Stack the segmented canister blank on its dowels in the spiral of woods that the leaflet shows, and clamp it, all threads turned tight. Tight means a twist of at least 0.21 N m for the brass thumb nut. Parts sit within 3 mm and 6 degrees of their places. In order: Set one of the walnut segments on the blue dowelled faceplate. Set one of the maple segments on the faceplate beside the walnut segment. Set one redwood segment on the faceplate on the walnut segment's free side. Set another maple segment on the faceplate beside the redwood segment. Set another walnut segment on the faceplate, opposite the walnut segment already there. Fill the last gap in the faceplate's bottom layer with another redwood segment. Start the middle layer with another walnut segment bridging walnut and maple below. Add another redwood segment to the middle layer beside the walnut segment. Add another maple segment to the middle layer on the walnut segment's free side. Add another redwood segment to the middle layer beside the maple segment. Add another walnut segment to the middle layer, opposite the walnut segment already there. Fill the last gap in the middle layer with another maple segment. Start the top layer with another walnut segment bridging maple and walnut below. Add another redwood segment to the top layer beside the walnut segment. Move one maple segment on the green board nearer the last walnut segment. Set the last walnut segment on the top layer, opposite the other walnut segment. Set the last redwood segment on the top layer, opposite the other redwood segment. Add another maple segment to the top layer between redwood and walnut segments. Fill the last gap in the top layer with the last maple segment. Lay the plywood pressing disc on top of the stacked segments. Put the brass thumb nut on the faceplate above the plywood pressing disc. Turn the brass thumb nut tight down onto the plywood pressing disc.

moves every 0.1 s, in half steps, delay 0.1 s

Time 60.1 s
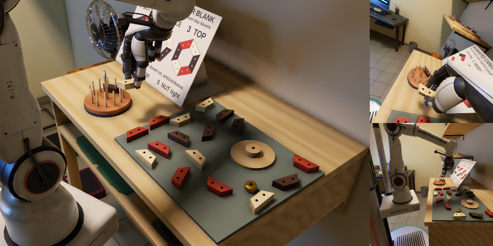C534 R464625492486599491455502589021t522545676i533587678m509587678r485561579l469559572e425535396

R417486575503468503500
R417492578503468503500
R417496578503466503500
R418504576503468503500
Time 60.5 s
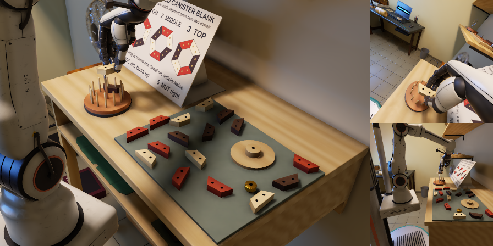C534 R444623511489599487432502573021t522545676i533587678m509587678r485561579l469559572e431536409

R429524564503472503500
R446546547503480503500
R470554526503488503500
R490550506
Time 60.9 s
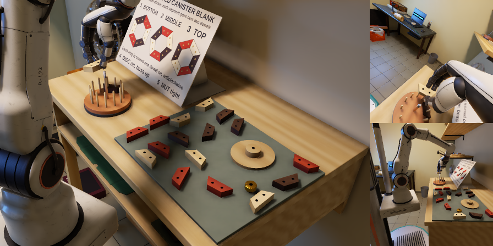C534 R433629522491598485421502562021t522545676i533587678m509587678r485561579l469559572e433539420

R500532497
R500510497
hold
hold
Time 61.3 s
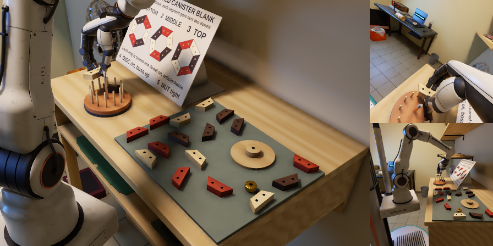C534 R432635522490599486421501561021t522545676i533587678m509587678r485561579l469559572e434540423

hold
hold
R502498496
R500498494
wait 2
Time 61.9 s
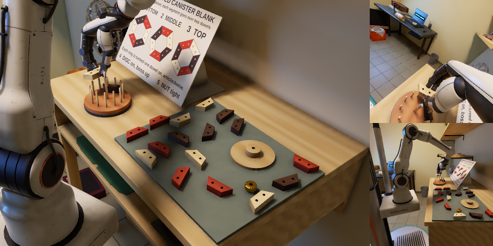C534 R432635522490599486421500561021t522545676i533587678m509587678r485561579l469559572e434540423

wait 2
R502502499501500502500
R502506499
R500508497501498502500
R500506497
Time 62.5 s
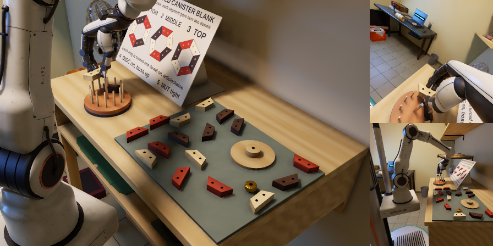C534 R432636522489599487421499561021t522545676i533587678m509587678r485561579l469559572e434540423

R502508499
R502508499
R500510497
R500508497
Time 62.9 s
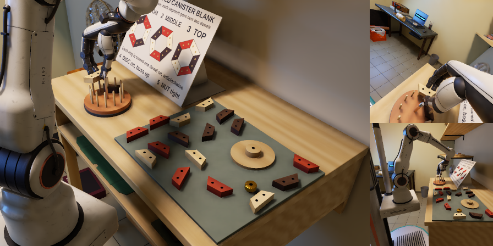C534 R432638522489599487421499561021t522545676i533587678m509587678r485561579l469559572e435540424

R500508497t500511497i500495499
R499508498
R499510498
R500510497
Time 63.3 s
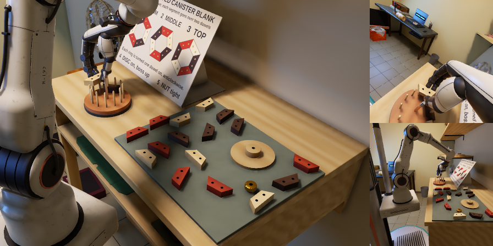C534 R432640522489599487421499561021t521544676i534587678m509587678r485561579l469559572e435541424

R499508496t501510497
R499508496i499496499m499495498
R500508497
R500510497
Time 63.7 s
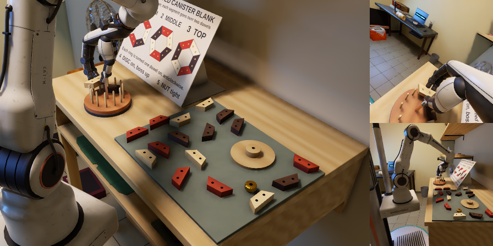C534 R432642522489599487421499561022t521544676i534587678m509587678r485561579l469559572e435541425

R499510498t501512497i499495498m500494497
R499510498
R500508497
R500508497t501514497i500494499
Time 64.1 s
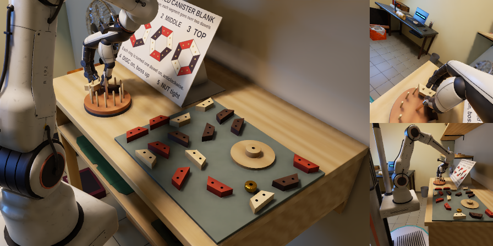C534 R432645522489599487420499561021t521544676i533587678m509587677r485561579l469559572e436541426

R500510497m500494498
R500510497i499494498
R500510497t501513496
R500508500t501511497i499496499m499494498
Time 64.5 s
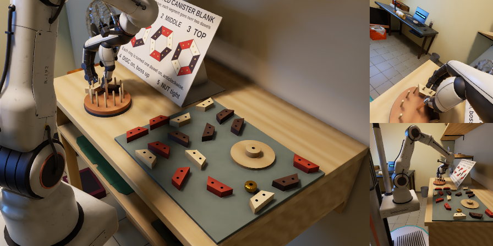C534 R432648522489599487421499561021t521545676i533587678m509587678r485561579l469559572e436542427

R500508500t501510497m499495498
R502508499
R502510499
R500506500
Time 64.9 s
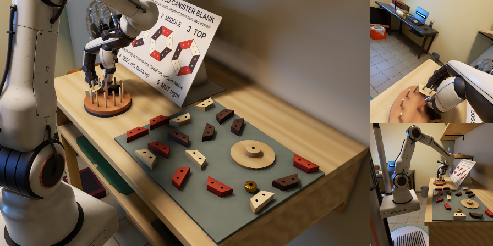C534 R432650522489599487420499561022t521544676i533587678m509587678r485561579l469559572e436542428

hold
R500500497
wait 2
R502498499t501506499i500498499m500498499
Rt500499500i500499500m500499500
R499496498i500501500m500501500
R499490498t500498500i500502500m500502500
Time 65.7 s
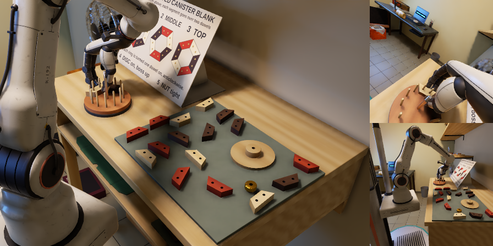C534 R432650522489599487421499561024t521543676i534588678m509587678r485561579l469559572e436542428

R500466497t500499500i500503500m500503500
R502438499t500498500i500503500m500503500
R502412499t500497500i500505500m500505500r500498505l501498504
R505400496500502500500l500498504
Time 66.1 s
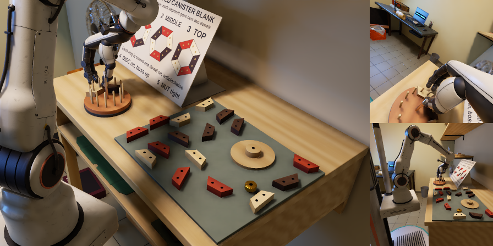C534 R432641522489599487421499561029t521541676i534591678m509591678r485561580l469559572e435540424

R525408483498508501500r501496506l501497508
R552426468498516501500r500499507l500499505
R575458456498524501500r500499506l501500504
R589482447500528500500r500501505l501500502
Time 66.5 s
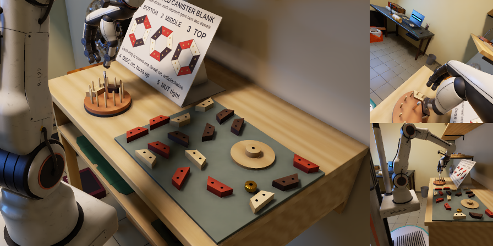C534 R439623518488599489426498567034t521539676i534595678m509594678r486557589l469556580e433538414

R595500441499530498500r500500503l501500502
R596504440499530498500r500500503l500500502
R595510441497530500500l500500502
R596512443497530500500
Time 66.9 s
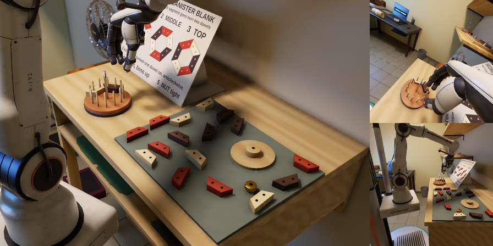C534 R460623506485599492443498582034t521539676i534595678m509594678r486557593l469556583e433536406

R595514444499528498500l501499501
R593516443497528497500
R593516443497530497500
R593516443497530497500
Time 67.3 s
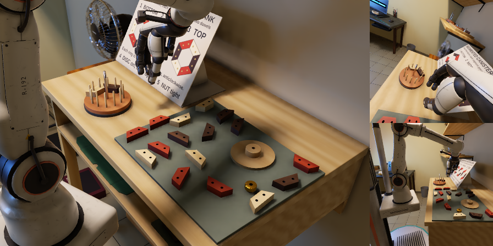C534 R477625496483598495460498592034t521539676i534595678m509594678r486557594l470555584e433536404

R592516444497528497500
R595516444497528497500
R595514444499530498500
R595514444499530498500
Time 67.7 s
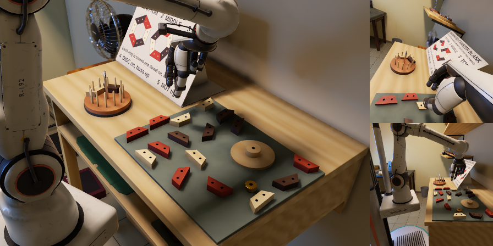C534 R497629484482598498482498598034t521539676i534595678m509594678r486557594l470555584e436536402

R593516443497530497500
R592516444497530497500
R593516443497530497500
R595516444499530498500
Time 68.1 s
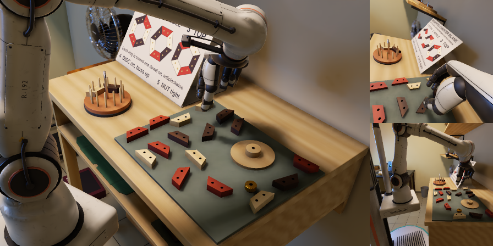C534 R520632471482598502507499600034t521539676i534595678m509594678r486557594l470555584e444537402

R595516444499530498500
R593516443497530497500
R593516443497530497500
R592516444497530497500
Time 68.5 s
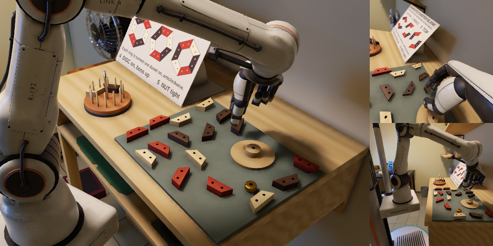C534 R538635460483598505526499596034t521539676i534595678m509594678r486557594l470555584e450539401

R592516444499530496500
R593516446499530496500
R592516447499530498500
R590516445499530498500
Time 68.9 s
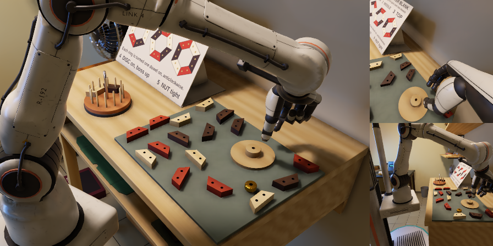C534 R561638447484598509550500587034t521539676i534595678m509594678r486557594l470555584e463544399

R584518448499528496500
R574520454499524496500
R552528468497518497500
R531534481497512497500
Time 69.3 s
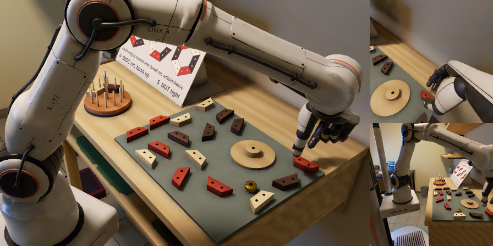C534 R576641437486598511564500577034t521539676i534595678m509594678r486557594l470555584e470548397

R512524492
R503510497
hold
hold
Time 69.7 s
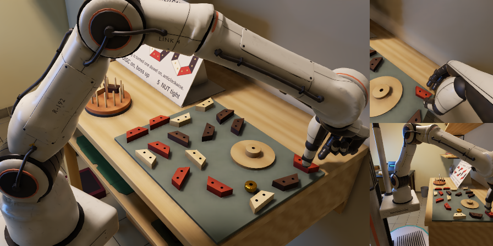C534 R581646435487599511568500573034t521539676i534595678m509594678r486557594l470555584e473550397

hold
hold
R497498503
R495498504
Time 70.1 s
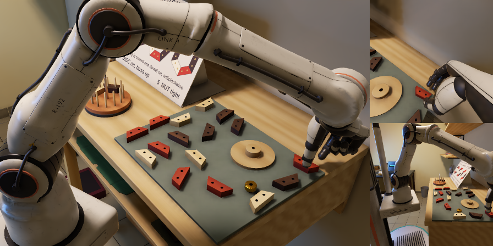C534 R581646435488599511568500573034t521539676i534595678m509594678r486557594l470555584e473549397

hold
hold
hold
R496506498
R495514497
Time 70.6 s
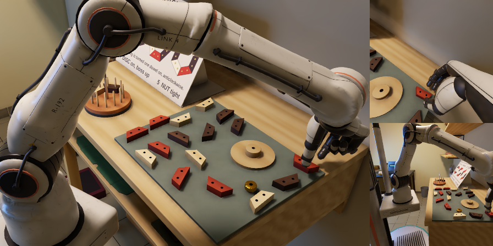C534 R581647435488599511568500573034t521539676i534595678m509594678r486557594l470555584e473549397

R496522498
R499524498t500502500i500497500m500497500
R497522500t500504500i500495500m500495500
R497516500t500504500i500494500m500495500
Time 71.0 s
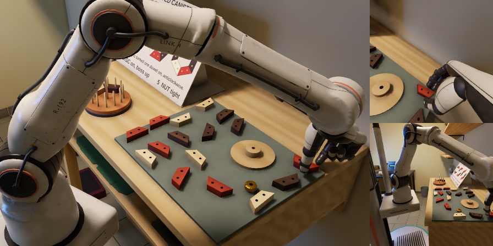C534 R580652435488599511568500573030t521541676i534592678m509591678r486557594l470555584e474550397

Rt500504500i500495500m500495500
Rt500504500
Rt501500500m500499500
Rt501505499i499497499m500498499r500500498l500500499
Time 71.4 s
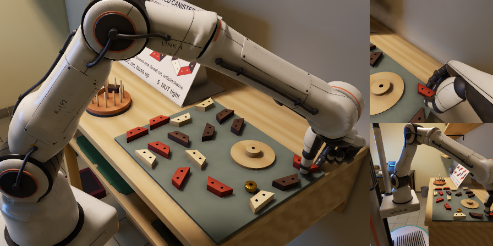C534 R580653435488599511568500573024t521543677i534588679m509588678r486557594l470555584e475551397

R497494500t501511497i499494498m500496498r500500496l501500496
R494468502t501512497i499494498m500495498r500500496l501501496
R487442506500502500500t501513497i499493498m500494498r500500496l501501496
R462434523500504500500r500500496l501501496
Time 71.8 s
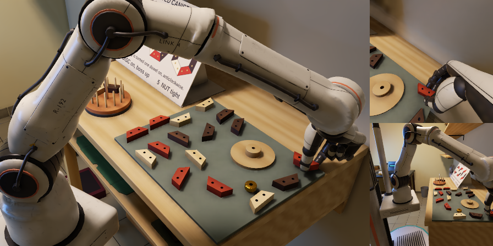C534 R580649435488599511568500573022t521544676i533587678m509587678r486557590l470556581e473550397

R433444539500506500500r500500496
R416460549500508500500t501511497r500501496l500501497
R408474553500508500500t501510497r500501496l500501497
R405482556501508502500i500494498m500495498r500501496l500501497
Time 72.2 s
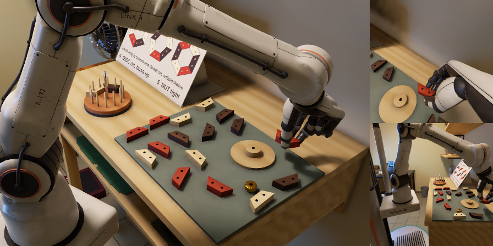C534 R563638446489599512573499569021t521544676i533587678m509587678r486558584l470557576e454540399

R405480556501508502500t500509498i500495499r499501496l500501497
R403480556498508501500r499501497l500501498
R404482554498508501500t501510497r499502498l500501499
R407482554501508502500
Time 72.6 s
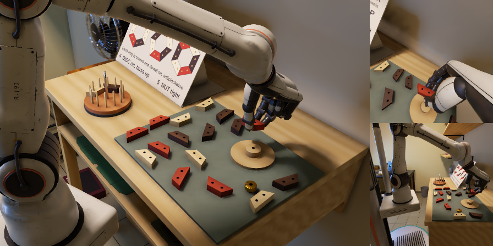C534 R543635458490599513577500564022t521544676i534587678m509587678r486559580l469559573e434536398

R405482556501508502500t501509498m499496499r500502499
R408480556501508502500
R405480556500508503500
R405482556500508503500
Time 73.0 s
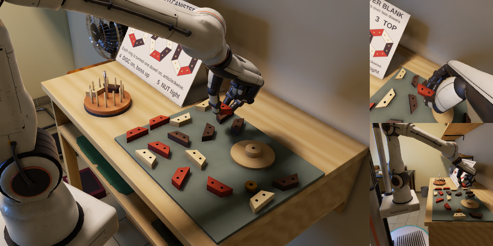C534 R525631469491599514581499559022t521544676i534587678m509587678r486560580l469559572e421535394

R407482557501508502500
R408482556501508502500t501508498m500496498
R405482556500508503500i499496499
R405482556500510503500t501507498
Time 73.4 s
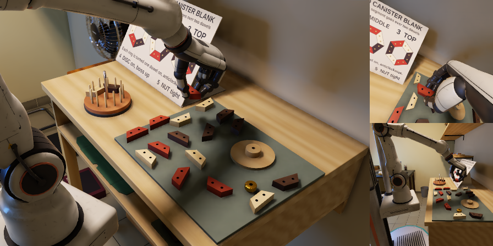C534 R504628481492599514585499553022t521544676i534587678m509587678r486560580l469559572e412536385

R408482556501510502500m500497499
R407482557501508502500t501508498
R405484559500508503500t501509498m500496499
R407490557501508504500i499495498m500496498
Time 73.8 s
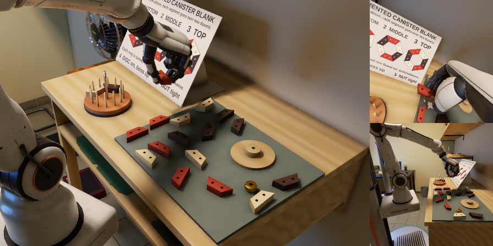C534 R484624494494599515588498547022t521544676i534587678m509587678r486560580l469559572e413538376

R408494556501508504500
R405496556500508503500
R410504555500508503500t501511498
R424526547500506503500t501512497m499495498
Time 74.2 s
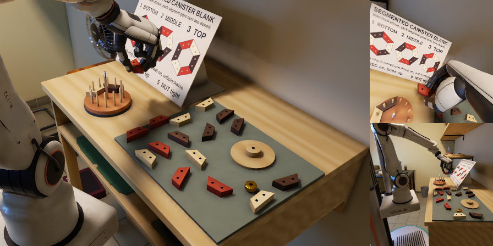C534 R461622507495599516592498540022t521544676i534587678m509587678r486560580l469559572e422536380

R442548534500506503500i499494499
R468556518t501511497
R490550504501500504500t501510497
R502530499
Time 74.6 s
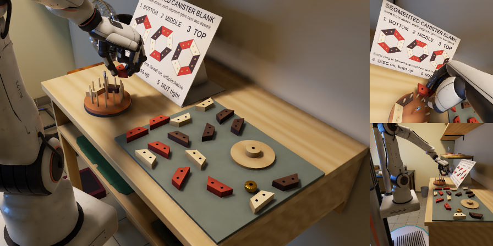C534 R453633513495599515593499538021t522544676i534587679m508587678r486560580l469559573e424535389

R503510497t501509498i499495498m500496499
hold
hold
hold
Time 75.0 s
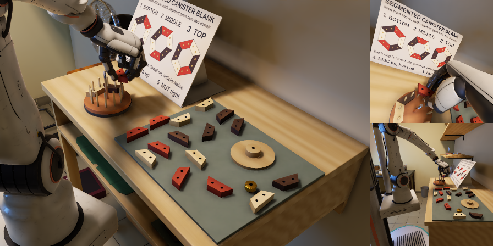C534 R453635513494599516593500538022t521544676i533587678m509587678r486560580l469559572e424535389

hold
R503498497
R506498498
hold
hold
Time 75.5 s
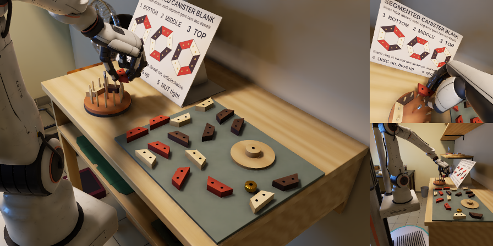C534 R454634512494599516593500538022t521544676i533587678m509587678r486560580l469559572e424535389

hold
R500502497
R499504498
R499506498
R497508497
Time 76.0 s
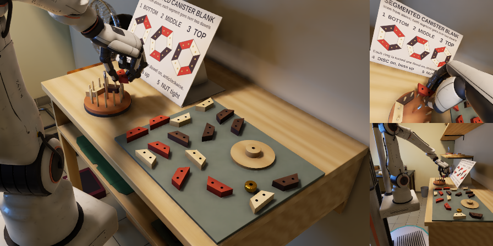C534 R453635512494599516593500538022t521544676i533587678m509587678r486560580l469559572e424535389

R497510497
R500510497
R502510499
R502510499
